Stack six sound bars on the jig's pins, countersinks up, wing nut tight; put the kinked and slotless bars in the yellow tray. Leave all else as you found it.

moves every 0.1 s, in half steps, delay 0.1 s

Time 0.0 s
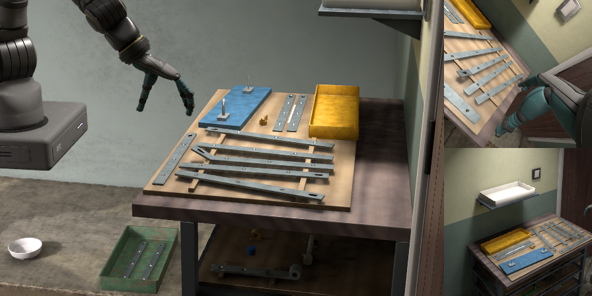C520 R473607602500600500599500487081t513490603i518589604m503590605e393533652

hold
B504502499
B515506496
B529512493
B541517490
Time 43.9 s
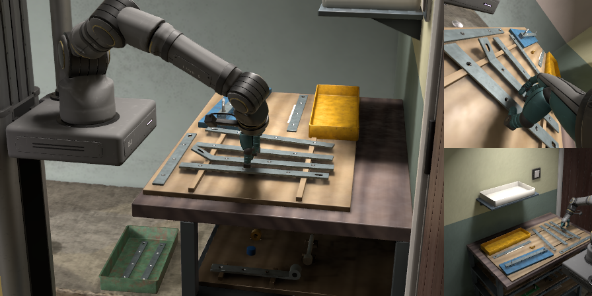C520 R516643616500600500521500598019t514517590i514561591m505537562e449568621

R500522500
R500512500
R500506500
hold
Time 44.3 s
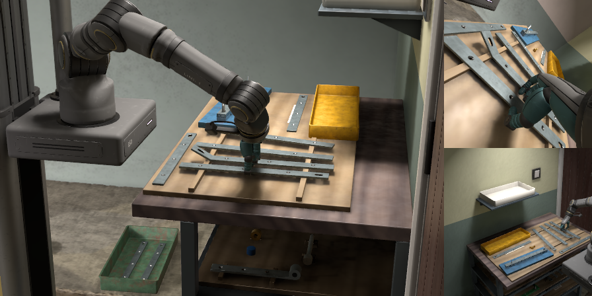C520 R517647616500600500521500598019t514517590i514561591m505537562e450569621

hold
hold
Rt500505500i500495500
R500500498498498500500
hold
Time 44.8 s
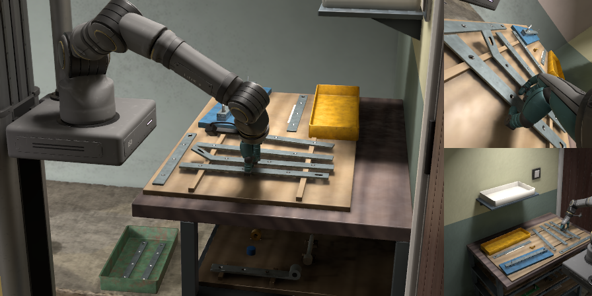C520 R517647616500600500521500598016t514519590i514559591m505537562e450570620

Rt500500501i500495500
R500500500500500500500t500497500i501495500
Rt500498500i500499500
Rt501504498i501497498m500500499
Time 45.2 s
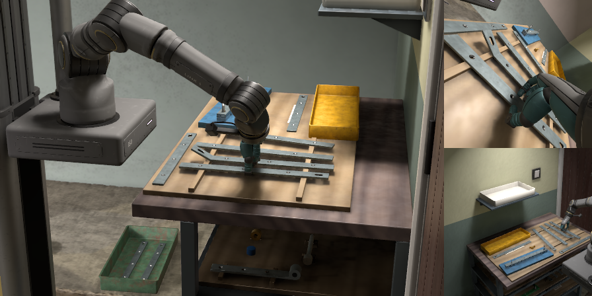C520 R517647615500600499520501598013t514520591i515554592m505537562e450570621

Rt501509497i501493496m500500497
Rt501511496i502491495
Rm500500497
Rt501511496i502488495m500500497
hold
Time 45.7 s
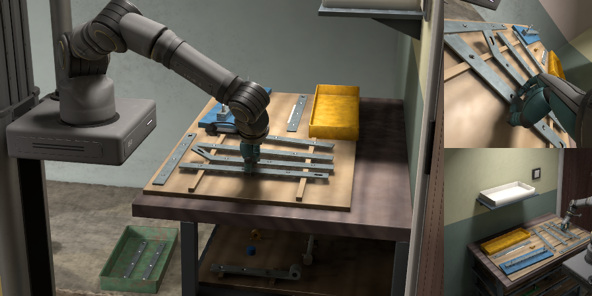C520 R517647615500600500520500598011t514522590i515555591m505537559e450570621

Rm499496499
hold
R502500500
Rm500497501
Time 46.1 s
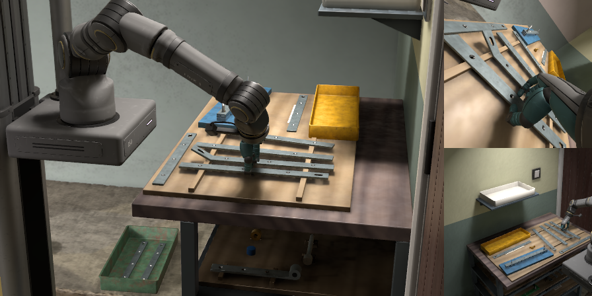C520 R517647615500600500520500598010t514522591i515555592m505534558e450570621

Rm500498502
Rm500498502
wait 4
R500496500
R500490500
R500478500
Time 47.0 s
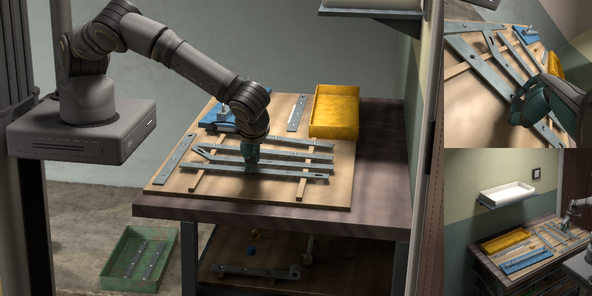C520 R517647615500600500520500598008t514522591i515554592m504531560e450570621

R500466500
R500466500
R500470500
hold
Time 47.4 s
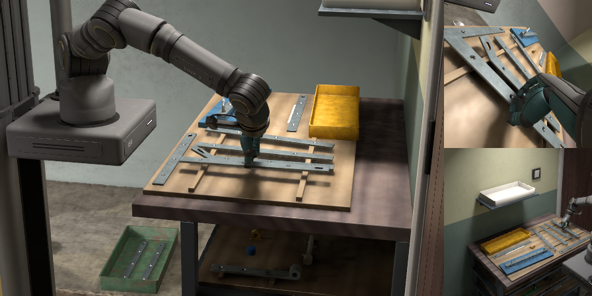C520 R517643615500600500520500598008t515522591i515554592m504531560e449568621

hold
hold
hold
R500490500
R500482502
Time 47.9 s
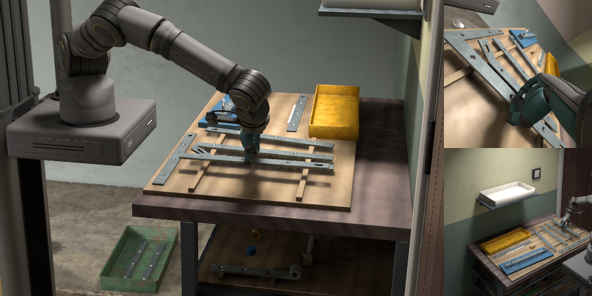C520 R517641615500600500520500598008t515522591i515554592m504531560e449567622

R509460510500504500500
R518442524500510500500
R540434556500520500500
R560436589498532500500
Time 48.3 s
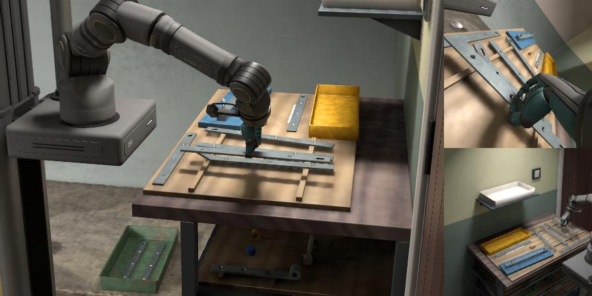C520 R518637617500600500522500598008t515522591i515554592m504531560e449564623

R577454626498546500500
R583472651498558500500
R577486667498564500500
R566494675498568499500
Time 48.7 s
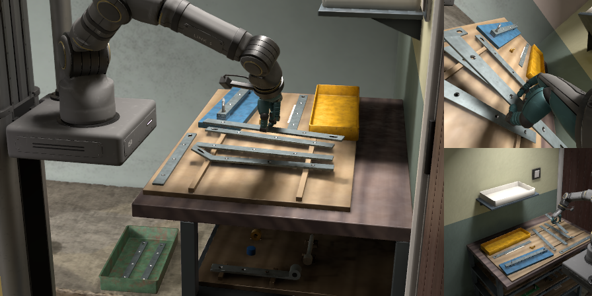C520 R529629634499600498543502590008t515522591i515554592m504531560e450556630

R550496677498568499500
R536498677498570499500
R517498675498570500500
R502498672498568500500
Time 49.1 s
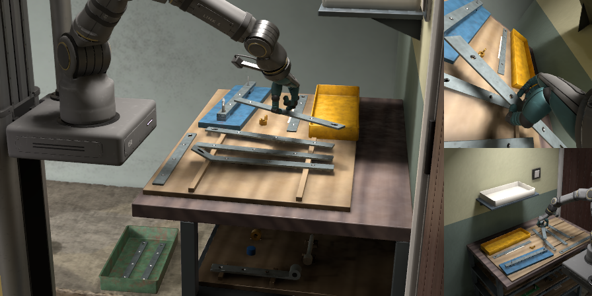C520 R539628662498600497573504568008t515522591i515554592m504531560e452546645

R485496664498566500500
R473494656500562498500e476466633
R461492649500558498500e467474621
R450492643501556498500e463484605
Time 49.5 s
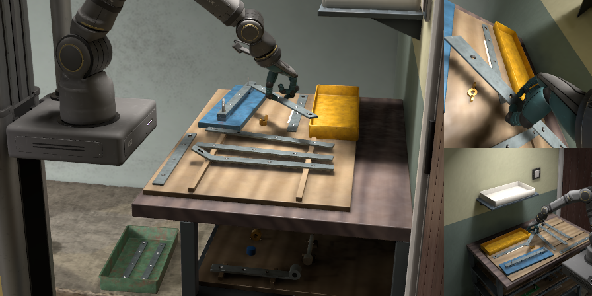C520 R538629689495600496593506536008t515522591i515554592m504531560e452538667

R439492642502556500500
R424492648502560500500
R412494648500562500500
R411496636500556498500
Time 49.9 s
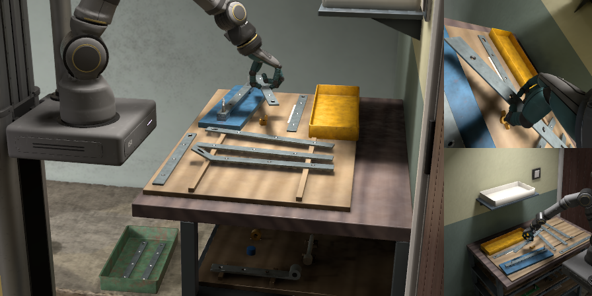C520 R528629712493600498600507506008t515522591i515554592m504531560e446536683

R420502612500546498500
R440508576500532498500
R463512544500520500500
R482510521
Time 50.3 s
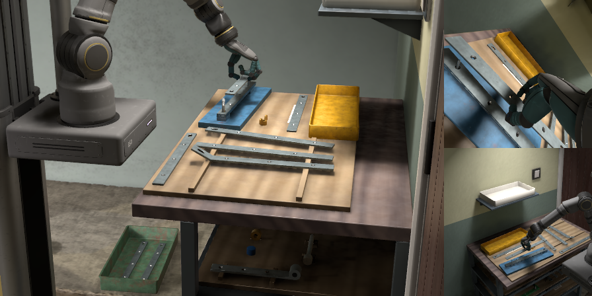C520 R515629732494600499597506478008t515522591i515554592m504531560e442537692

hold
hold
hold
hold
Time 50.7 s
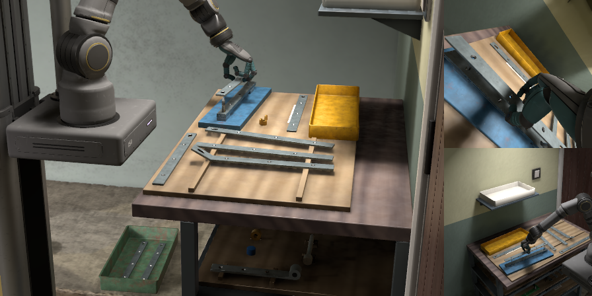C520 R513631735493600499596506474008t515522591i515554592m504531560e443538694

hold
hold
R499496496
hold
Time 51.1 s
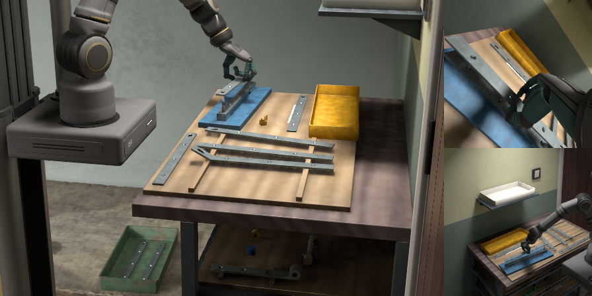C520 R513631735493600499596506474008t515522591i515554592m504531560e443538694

hold
hold
R501500496502500501500
R503504495503498503500
R503506495505498503500
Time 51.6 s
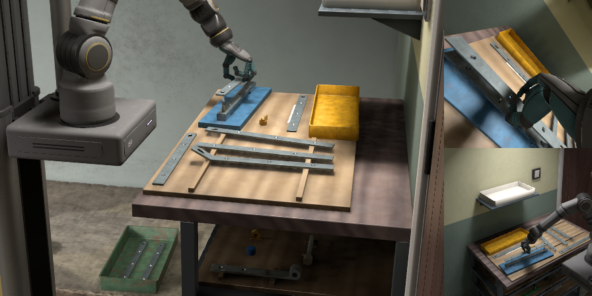C520 R513631735493600500596507474008t515522591i515554592m504531560e443538694

R503508497505498503500
R501506498
R501506498
R500510498502500501500
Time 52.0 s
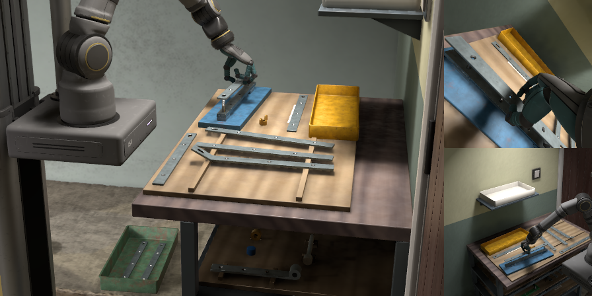C520 R513632734491600502597509476008t515522591i515554592m504531560e443538694

R500516498
R499524496
R499530496504500499500
R501530496
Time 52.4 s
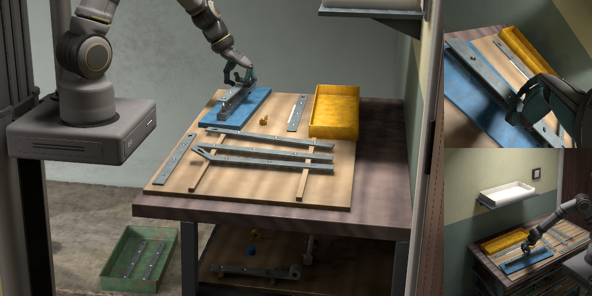C520 R513635735491600503597509476008t515522591i515554592m504531560e444539695

R501526496504500499500
R501518496
R501512498502500500500
R501506498
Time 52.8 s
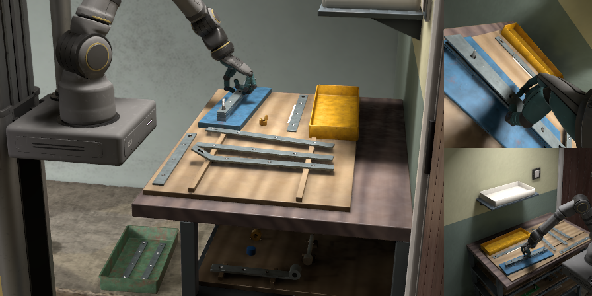C520 R513640734491600505597509476008t515522592i515554592m504531560e446540697

hold
hold
hold
R500500498t500506498i501494498
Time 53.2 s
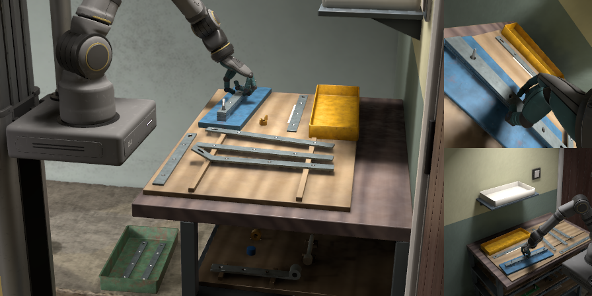C520 R513640734492600505597509476008t515521591i515554592m504531560e446540697

Rt500500499i500500501
Rt500499500i500501500
Rt500498500i500502500
Rt500497500i500503499
Rt500496500i500503500
Rt499496500i499506500m500502501
Rt499498499m501504502
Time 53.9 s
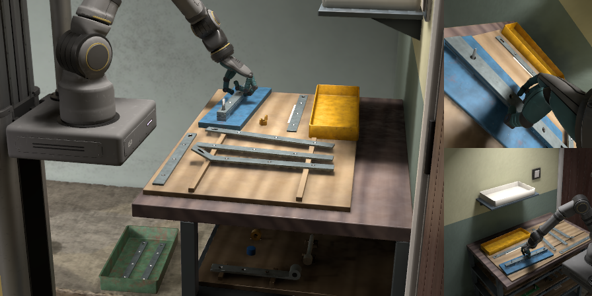C520 R513641735492600505597509476013t515518591i515557592m504531560e446540697

Rt499500499
Rm501504502
hold
R501498498
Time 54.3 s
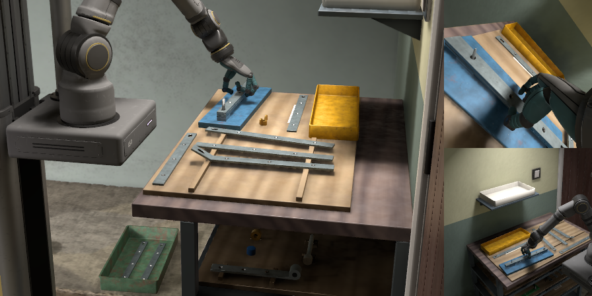C520 R513640735492600505597509476019t514517591i514562592m505535562e446540697

hold
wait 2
R504490491500496500500
R509480479500490500500
R522470447500474498500
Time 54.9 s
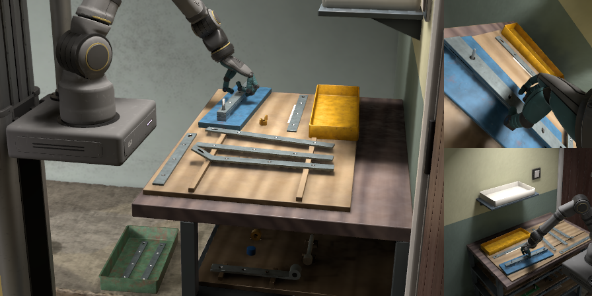C520 R514640734492600505597509477019t514517591i514562592m506536563e446540697

R534466418500460498500
R540474398499450496500
R536484393499448496500
R534494393499448496500
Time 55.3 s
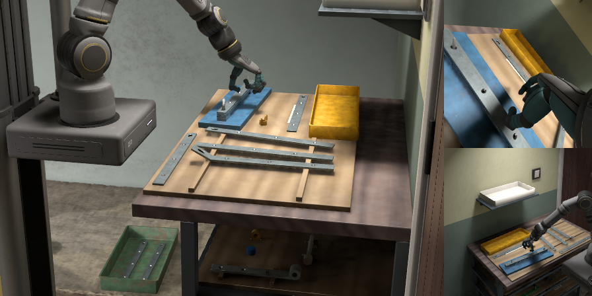C520 R519635722492600503600508498019t514517591i514562592m506536563e444537689

R531496396499448496500
R527498399499450496500
R524498404499454496500e517506406
R522498404499456496500e515512400
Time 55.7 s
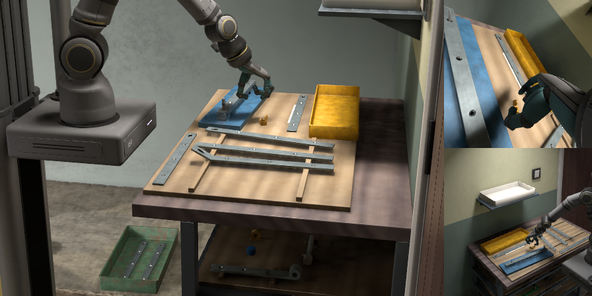C520 R523635706493600500596507526019t514517591i514562592m506536563e446535676

R520496409501456496500e512518396
R517496391501448496500e508528377
R517496362503434495500e499548350
R513496330504420493500e493570331
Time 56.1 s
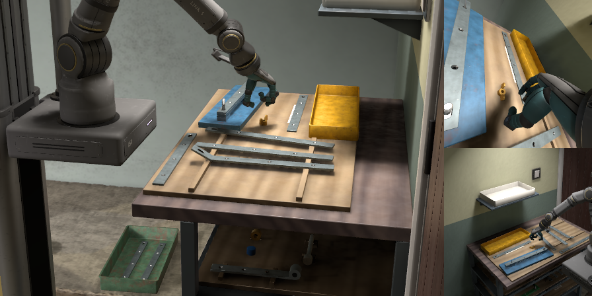C520 R526635690494600498586506550019t514517591i514562592m506536563e448538660

R506498307506410492500e487590332
R495508304504408493500e489600357
R486526320504416493500
R482538354503432495500
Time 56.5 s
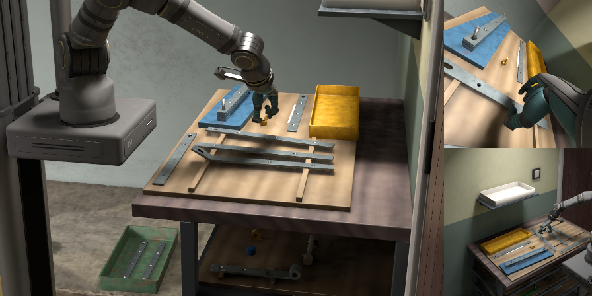C520 R527635661498600499553501585019t514517591i514562592m506536563e447550634

R485538401501454498500
R489530443500474500500
hold
R498508490
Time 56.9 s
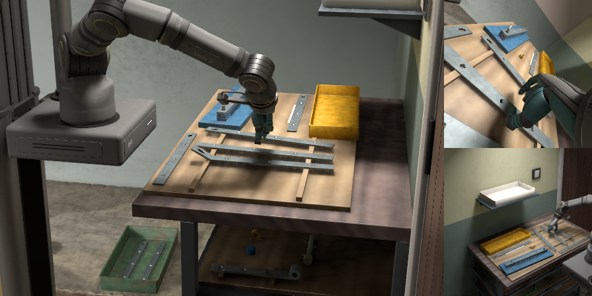C520 R524641645500600501530499596019t514517591i514562592m506536563e448563624

hold
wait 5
R500498502
hold
hold
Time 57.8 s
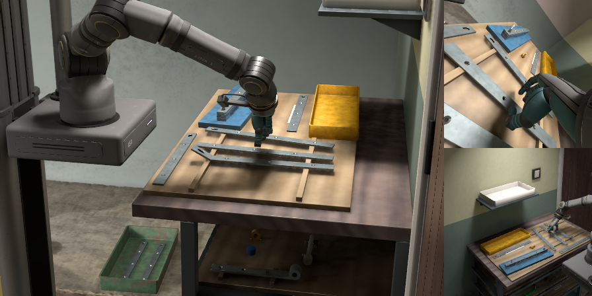C520 R524642644500600500529500596019t514517591i514562592m506536563e448564623

R500500500
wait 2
R500504500
R500510500
R500520500500498500500
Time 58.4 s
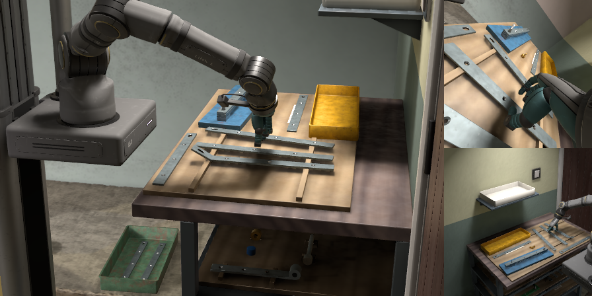C520 R524642644500600500529500596019t514517591i514562592m506536563e448563623

R498528500
R500528500
R500524500
hold
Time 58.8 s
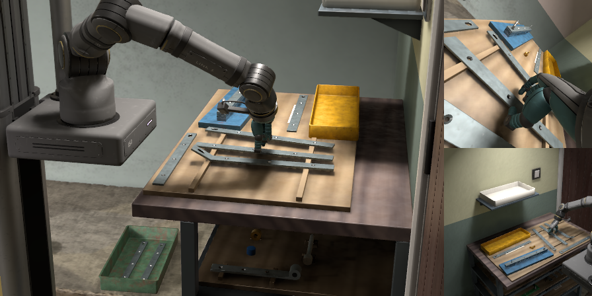C520 R524646644500600500528500596019t514517591i514562592m506536563e449565623

hold
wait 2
Rt500503500i500497500
Rt500505500i501495500
Ri501495500
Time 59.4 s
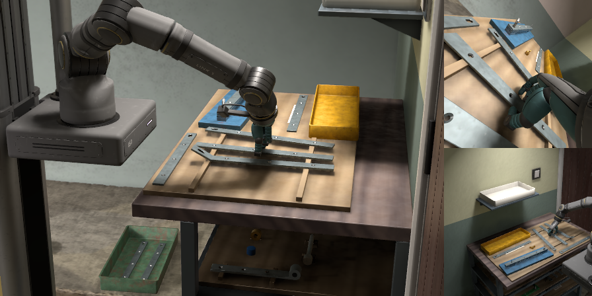C520 R524647644500600500528500596019t514518591i514561592m506536563e450566622

Ri501495500
Rt500497500i501495500
Ri500497500
R500500498t500502499i500496498m500500499
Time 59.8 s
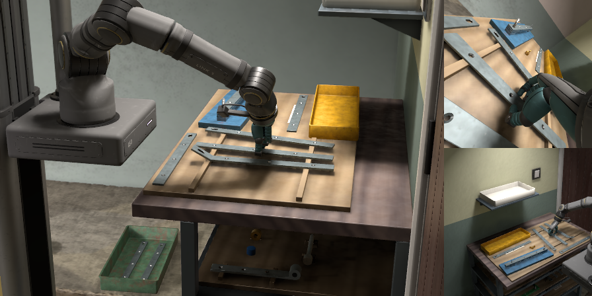C520 R524647644500600500528500596013t514521591i515555592m506536563e450566622

Rt500508497i501493496m500500497
Rt501512496i502490494
Ri502491495m500500497
Rt501512496i502488495m500500497
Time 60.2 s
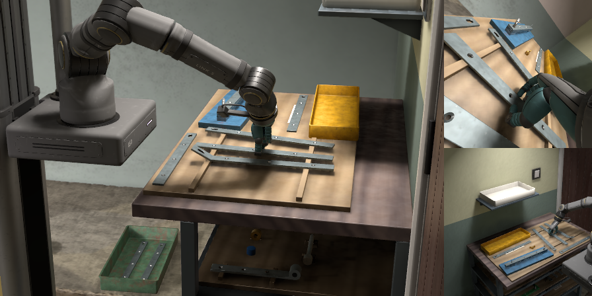C520 R524647644500600500528500596011t514521590i515554591m506536560e450566622

hold
Rm499496499
hold
hold
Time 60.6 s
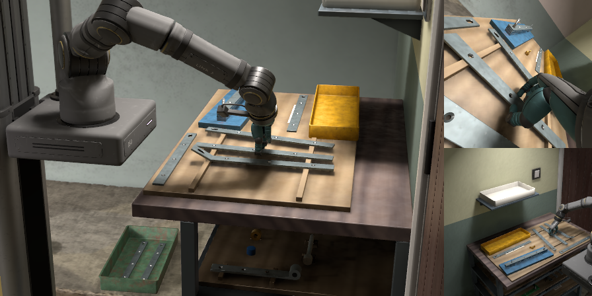C520 R524647644500600500528500596011t514522591i515554592m505535558e449566622

Rm500498501
Rm500498502
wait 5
R500496500
R500490500
R500478500
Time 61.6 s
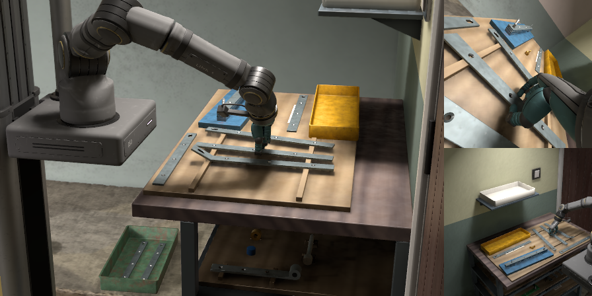C520 R524647644500600500528500596008t514522591i514554592m505531560e449566622

R500468500500502500500
R500466500
R500472500
R500482500
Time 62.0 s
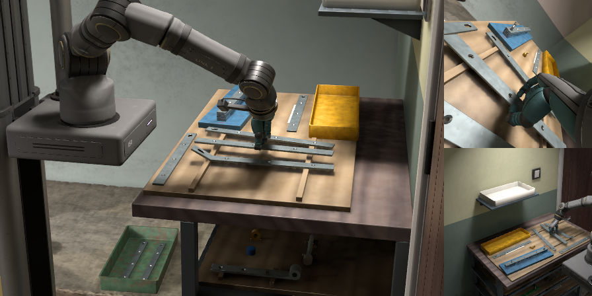C520 R524643644500600500529500596008t514522592i515554592m505531560e448564623

hold
R500494500
hold
hold
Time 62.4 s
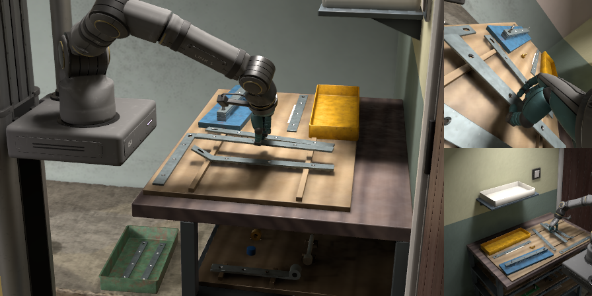C520 R524641644500600500529500596008t514522592i515554592m505531560e448563623

hold
R503494505500502500500
R512490516500508500500
R531480542500522500500
R552472572500540500500
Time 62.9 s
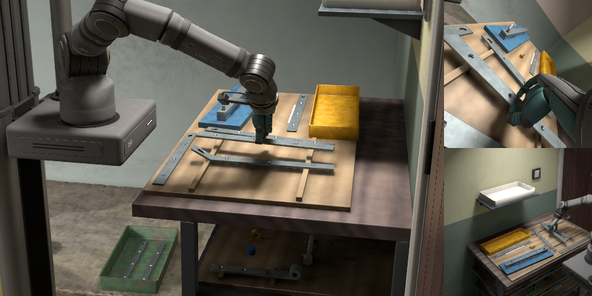C520 R525641646500600500531500595008t514522592i515554592m505531560e448563624

R577470609500560500500
R596472637500576500500
R609480657500588500500
R617488665500594500500
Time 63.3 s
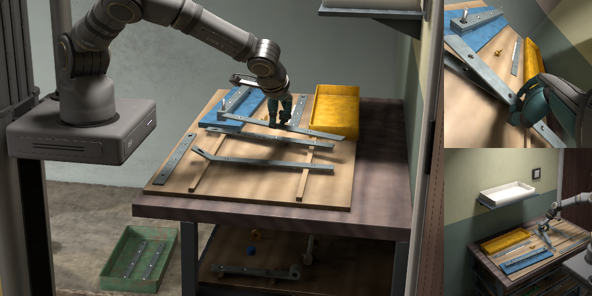C520 R538637663499600500560501580008t514522592i515554592m505531560e453557632

R618492667500596498500e578468673
R620492667501594496500e574490690
R617490665501592494500e566516700
R616488661501590494500
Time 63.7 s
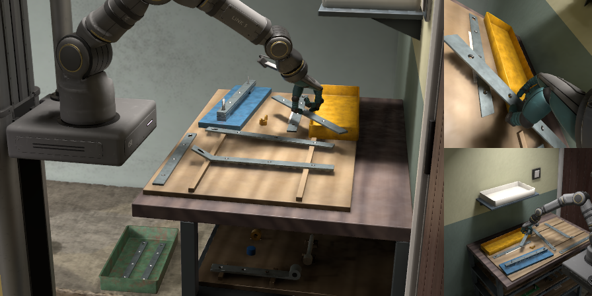C520 R556637689497600500592503538008t514522592i515554592m505531560e466552656

R605492650501582494500
R591498631498570492500
R564502598498550492500
R540504563499532494500
